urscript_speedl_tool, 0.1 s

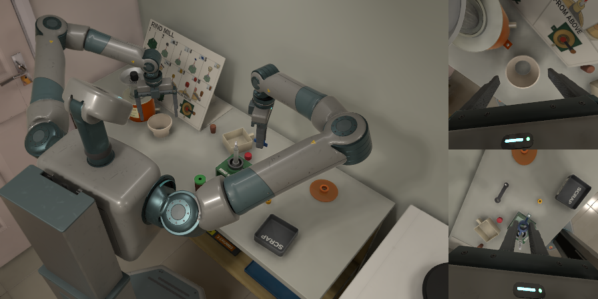R 119 990 982, 1 100 0, -29 0 -96, 27. L -269 1119 1259, 0 100 0, 99 0 15, 126. Base. Camera 1217, 0 72 69, 100 0 0

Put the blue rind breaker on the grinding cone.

speedl(in_tool([-0.187, 0.011, -0.020, 0.00, 0.00, 0.24]), a=5) # right
rq_move(207) # right
speedl(in_tool([0.002, -0.003, 0.001, 0.00, 0.00, 0.00]), a=5) # left
rq_move(3) # left
set_base([0.000, 0.000, 0.00])
